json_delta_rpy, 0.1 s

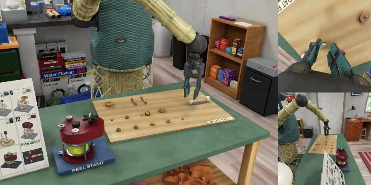R 560 337 71, 1 -1 -100, -47 -89 0, 30. Camera 1755 49 631, -91 3 -42, 3 100 2

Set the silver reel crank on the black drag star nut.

{"arm": {"position": {"x": 0.0, "y": -0.1, "z": -6.8}}}
